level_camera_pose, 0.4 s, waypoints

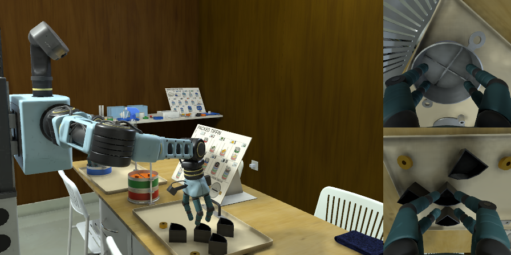R 28 443 1031, 12 99 7, -49 0 87, 24, tips 19 -20 131, 19 20 131, -19 21 131, -19 -20 131. L -468 474 1745, 0 100 0, 41 0 91, 66, tips 19 41 131, 19 -41 131, -19 -41 131, -19 41 131. Base. Camera 524, 0 16 99, 100 -1 0
R507611508512599507451500587024t500500500i500500500m500500500r500500500 L383618686500600500541500591066t500500500i500500500m500500500r500500500 B500500500

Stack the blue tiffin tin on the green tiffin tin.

Ri500501500 L383618686500600500541500591078t500508500i500492500m500493500r500508500
